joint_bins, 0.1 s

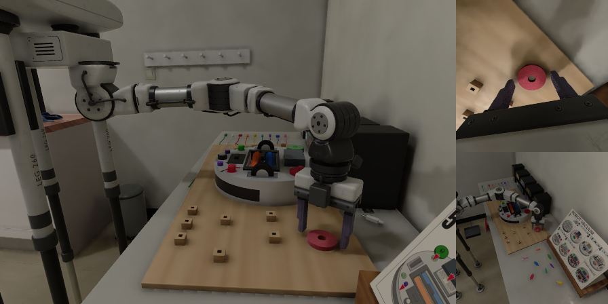R joints -12 92 96 67 86 86 68, 834 -232 34, 0 0 -100, 84 -54 0, 74. Torso joints 634. Base. Camera 720 -696 339, -15 95 -29, 99 15 -2

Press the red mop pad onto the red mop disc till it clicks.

128 127 129 128 128 127 128 171 128 128 128 128
